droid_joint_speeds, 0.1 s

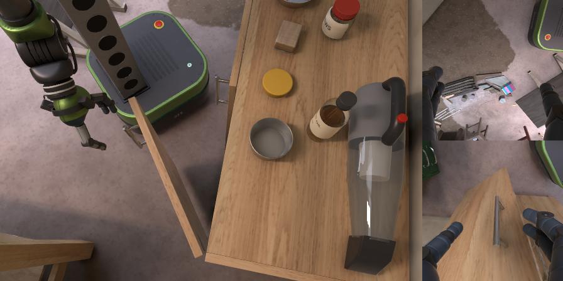R joints -21 -53 47 -53 -43 28, -249 -450 757, 17 -22 -96, 60 80 -7, 82, tips 0 -50 146, 12 49 147, -12 49 147. L joints 0 40 35 0 -115 0, 599 220 945, 0 0 -100, -100 0 0, 126, tips 0 75 145, 12 -74 147, -12 -74 147. Torso joints 816. Camera -167 -828 1460, 16 27 -95, 83 -56 -2

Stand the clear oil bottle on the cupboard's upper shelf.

[0.20, -0.10, 0.31, -0.29, -0.65, -0.58, 0.35, 0.000, 0.000, 0.000, 0.000, 0.000, 0.000, 0.000, 0.000, 0.000, 0.00, 0.00, 0.01, 0.00, 0.00, 0.00, 0.00, 0.000, 0.000, 0.000, 0.000, 0.000, 0.000, 0.000, 0.000, 0.000, 0.000]
